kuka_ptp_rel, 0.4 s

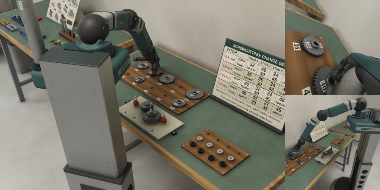R joints -2 102 46 -6 0, 725 40 5, 3 0 -100, 100 4 3, 13, tips 17 26 106, 18 64 107, 6 43 73. Torso joints 980. Base. Camera -1077 -697 1173, 75 35 -56, 36 -93 -9

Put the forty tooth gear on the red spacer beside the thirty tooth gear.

PTP_REL {A1 -0.03, A2 -1.82, A3 2.06, A4 0.60, A5 0.09}
GRIP(0.0)
SET_thumb({thumb_x 0.6, thumb_y 4.7, thumb_z -2.0})
SET_index({index_x 1.1, index_y -5.3, index_z -2.7})
SET_middle({middle_x 0.0, middle_y 0.1, middle_z -2.7})
